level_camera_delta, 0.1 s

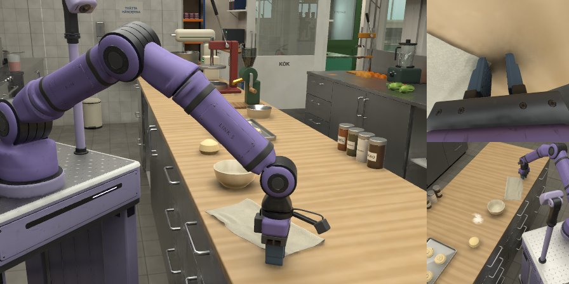R 144 517 884, 1 100 0, -26 0 -96, 24. Camera 1431, 0 27 96, 100 -1 0

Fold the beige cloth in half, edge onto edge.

R499498498500500501499
